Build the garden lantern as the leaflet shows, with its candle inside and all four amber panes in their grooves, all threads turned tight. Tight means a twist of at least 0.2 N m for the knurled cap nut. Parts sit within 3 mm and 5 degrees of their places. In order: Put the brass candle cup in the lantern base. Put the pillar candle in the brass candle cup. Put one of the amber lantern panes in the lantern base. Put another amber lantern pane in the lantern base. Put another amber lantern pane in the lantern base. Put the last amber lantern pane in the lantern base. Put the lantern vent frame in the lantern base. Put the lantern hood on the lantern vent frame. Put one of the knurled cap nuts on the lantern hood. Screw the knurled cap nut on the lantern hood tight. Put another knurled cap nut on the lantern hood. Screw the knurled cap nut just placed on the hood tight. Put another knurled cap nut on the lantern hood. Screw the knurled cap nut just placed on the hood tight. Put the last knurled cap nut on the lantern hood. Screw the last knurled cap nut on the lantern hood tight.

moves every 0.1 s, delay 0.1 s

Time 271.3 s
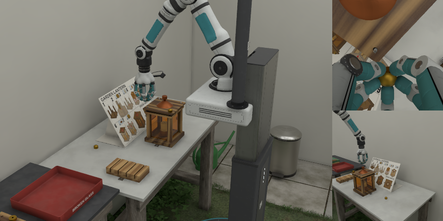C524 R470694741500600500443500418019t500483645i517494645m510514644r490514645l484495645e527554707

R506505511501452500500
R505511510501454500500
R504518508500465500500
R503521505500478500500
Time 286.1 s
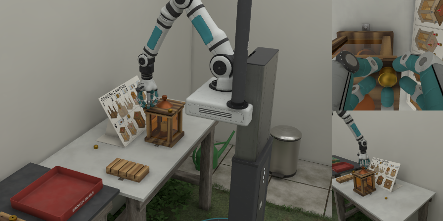C524 R473706747500600500474500596033t500475647i523492646m515520647r485520646l477492647e521560714

R501499500500447500500
R501499500500447501500
R501499500500447500500
R502499500500448500500
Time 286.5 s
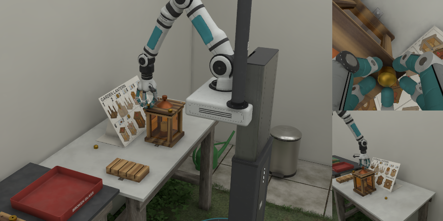C524 R472706747500600500413500549033t500475647i524492646m515520647r485520646l477492647e521560714

R501500500500448500500
R501500500500447500500
R501499500500447500500
R502499500500447500500
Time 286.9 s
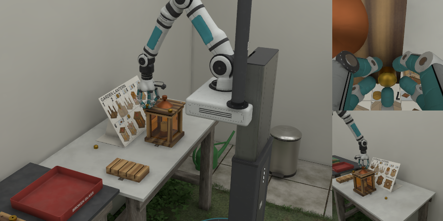C524 R472706747500600500404500472033t500475647i524492646m515520647r485520646l477492647e521560714

R502499500500447500500
R501499500500447500500
R501499501500447501500
R501499500500447501500
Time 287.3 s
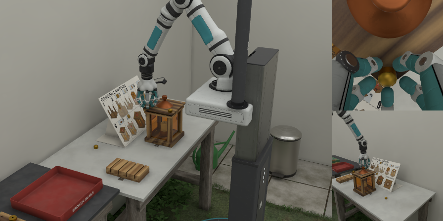C524 R472706747500600500453500412033t500475647i524492646m515520647r485520646l477492647e521560714

R501499500500447500500
R501499500500447500500
R501500500500447500500
R502500500500447501500
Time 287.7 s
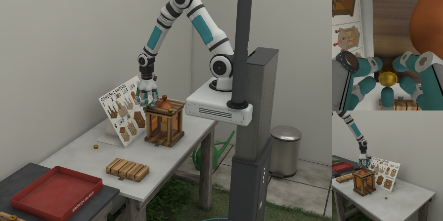C524 R472706747500600499530499405033t500475647i524492646m515520647r485520646l477492647e521560714

R502499500500461501500
R501499500500483500500
R501499500500496500500
hold
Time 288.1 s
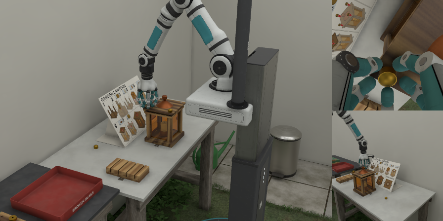C524 R472706747500600499569500427033t500475647i524492646m515520647r485520646l477492647e521560714

Rt500501500r500501500
Rt500504500i497501500m497497500r502498500l504501500
R501499500500501500500t500508500i494502500m495494500r504495500l507502500
R501499500500515500500t500510500i491503500m494492500r506492500l510503500
R501499500500536500500t500506500i491503500m497495500r506492500l505502500
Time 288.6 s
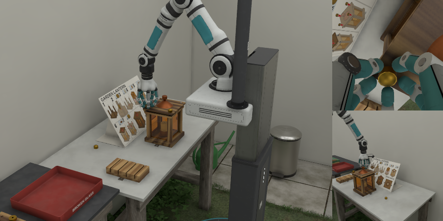C524 R473706747500600499568500427028t500479647i522493646m513518647r487519646l479493647e521560714

R501499500500549500500t500500499i498501500r503496500l506502499
R502500500500553500500t500504498i496502498m496496497r502497498l505501497
R502500500500553500500t500509495i491504494m492491494r505493494l511503494
R501500500500553500500t500513494i485506491m489487491r508488491l516504491
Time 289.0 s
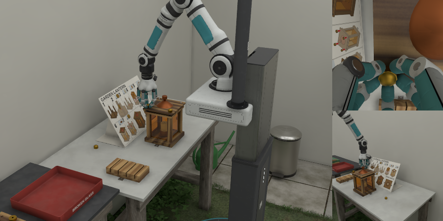C524 R472706747500600500511500401021t500482647i518493648m511514648r490515648l483495648e521560714

R501500500500553500500t500513493i485506491m489486490r509487491l517504490
R501499500500553500500
R501499500500553500500t500512494
R501499500500553500500l517503491
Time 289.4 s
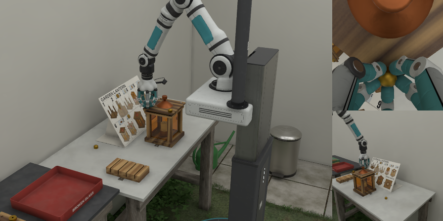C524 R473706747500600500437500423018t500483647i517494646m510514647r490514646l483495647e521560714

R501499500499553500500
R501499500499553500500
R501499500500554500500
R501499500500553500500
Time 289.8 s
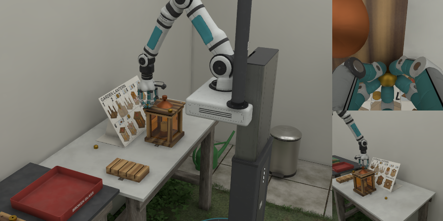C524 R473706747500600500400500491018t500483647i517494646m510514647r490514646l483495647e521560714

R501499500500553500500
R501499500500553500500
R501499500500553500500
R501499500500553500500m489487491r509488492l517502491
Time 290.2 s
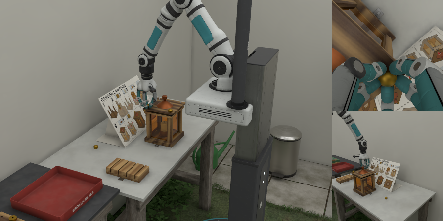C524 R473706747500600500424500565018t500483647i517494646m510514647r490514646l483495647e521560714

R501499500500553501500
R501499501500553501500
R501499501500554500500
R501499500500554500500
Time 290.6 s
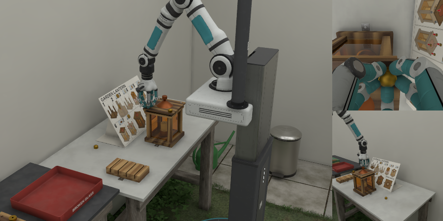C524 R473706747500600500493500600018t500483647i517494646m510514647r490514646l484495647e521560714

R501499500500553500500
R501499500500553500500
R501499500500553500500
R501499500500553500500
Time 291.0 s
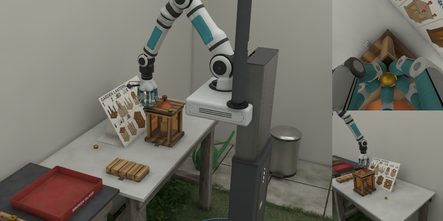C524 R472706747500600500567500574018t500483647i517494646m510514647r489514646l483495647e521560714

R502499501500553500500
R502499501500553500500
R501499500500553500500r510489492l517501491
R501499500500547500500
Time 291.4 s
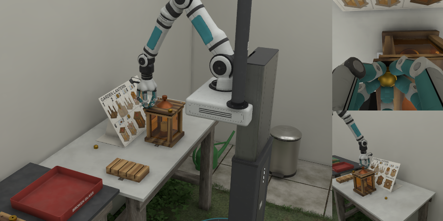C524 R472706747500600500600500504018t500483647i517494646m510514647r489514646l483495647e521560714

R502499500500527500500
hold
Rt500509496i489504494m492490493r508492494l514500493
Rt500508496i490504495m492491494l513500494
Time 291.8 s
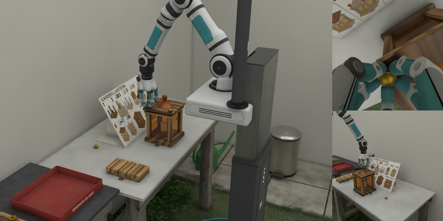C524 R472706747500600499592500461018t500483647i517494646m510514647r490514646l484495647e521560714

Rr508493495
Ri491504495m493492494r507493495l512500494
Rt500504498i496502498m497496498r503497498l506500497
R501499501500499500500t500499500i500500499m501500500r500500499l500501500
Ri501500500r500501500l499500500
R501500500500498500500t500499500m500501500r500501500
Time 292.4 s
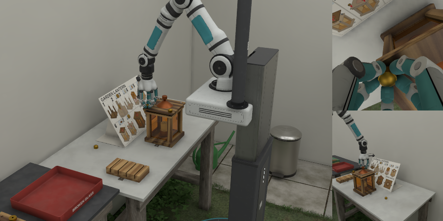C524 R473706747500600500593500463021t500482647i518494647m511515647r488515647l482495648e521560714

R501500500500483500500t500499500i501500500m500501500l500499500
R501499500500462500500t500498500i502499500m501502500r499502500l499499500
R501499500500450501500t500494499i505498499m504504499r497505499l495498499
R501499500500447501500t500494499i504499500m503503499
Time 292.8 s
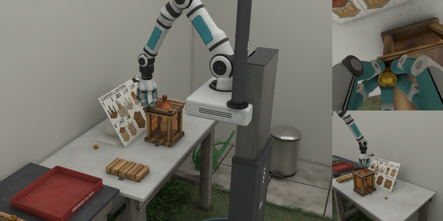C524 R472706747500600500600500499024t500480648i520493647m511516648r488516647l481494648e521560714

R502499500500447500500t500497499i502500500r498503500l497499499
R501499500500447500500r500500501
R501499501500447501500t500501500
R501500501500448501500t500501500
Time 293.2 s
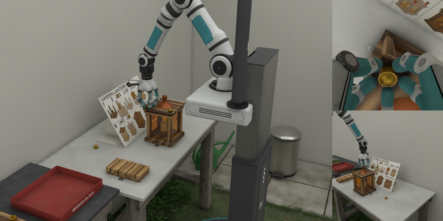C524 R472706747500600500571500571032t500476647i522493646m514519647r486520647l478492646e521560714

R502500500500448500500
R501499500500447500500
R501499500500447500500
R501499500500447500500
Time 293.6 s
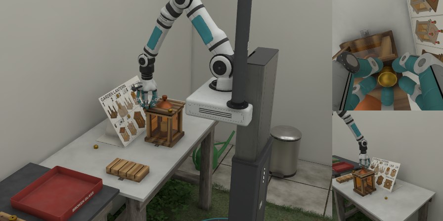C524 R472706747500600500499500600031t500476646i522493646m514519647r486519647l478492646e521560714

R501499500500447500500
R501499500500447501500
R501499500500447501500
R502499500500447500500
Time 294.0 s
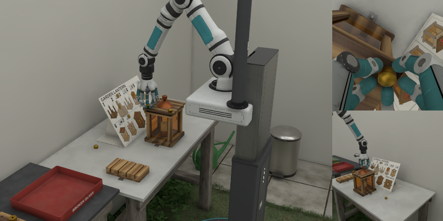C524 R472706747500600500428500570031t500476646i522493646m514519647r486519647l478492646e521560714

R501499500500447500500
R501500500500447500500
R501500500501447500500
R501499500501447500500
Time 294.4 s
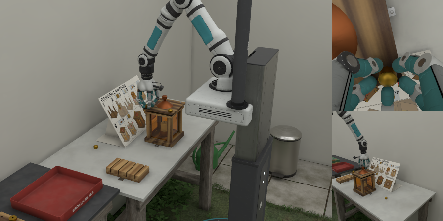C524 R473706747500600500400500497031t500476646i522493646m514519647r486519647l478492646e521560714

R501499500500447500500
R502499500500447500500
R502499500500448500500
R501499500500448500500
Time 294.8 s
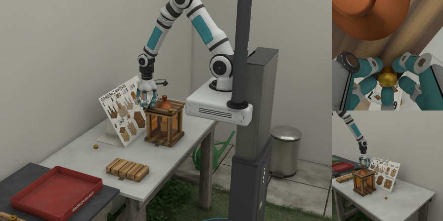C524 R473706747500600500432500427031t500476646i522493646m514519647r486519647l478492646e521560714

R501499500500447501500
R501499500500447501500
R501499500500447500500
R501499501500447500500
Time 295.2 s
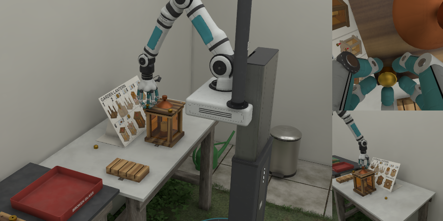C524 R473706747500600500504500400031t500476646i522493646m514519647r486519647l478492646e521560714

R501500500500447500500
R502500500500455500500
R501499500500476500500
R501499500500493500500
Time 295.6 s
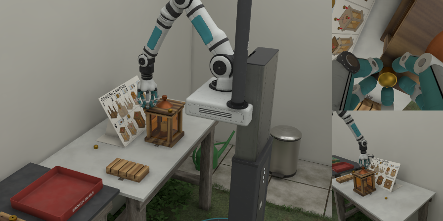C524 R473706747500600500567500426031t500476646i522493646m514519647r486519647l478492646e521560714

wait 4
R502499500
hold
hold
R501500500500501501500t500501500i499500500m499499500r501499500
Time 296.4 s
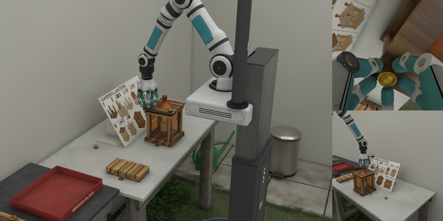C524 R473706747500600500568500427031t500476646i522493646m514519647r486519647l478492646e521560714

R501500500500505501500t500504500i496501500m497496500r503496500l504502500
R501499500500523500500t500508500i493502500m495494500l507503500
R501499500500542500500t500505500i495501500m497496500r503495500l509503500
R501499500500551500500t500505500i495502500m497496500r504495500l505501500
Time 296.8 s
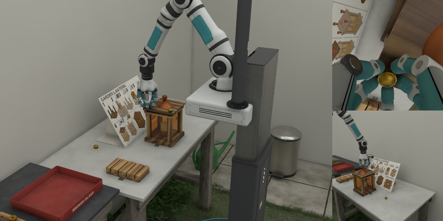C524 R473706747500600500549500413022t500481647i518494647m511515647r488516647l481494647e521560714

R502499500500553500500t500502499i497502499m498497499r502497499l502500499
R502500500500553500500t500506497i491504495m494493495r505493495l508501495
R502500500500553500500t500510494i486506491m491488491r509488491l514503491
R501500500499553500500t500511494i485506491m490487491r510487490l516504491
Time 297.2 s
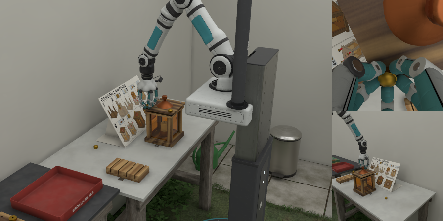C524 R473706747500600500473500404019t500483647i517494647m510514647r489514647l483495647e521560714

R501499500499553500500
R501499500500553500500l515503492
R501499500500553500500
R501499500500553500500l515502492
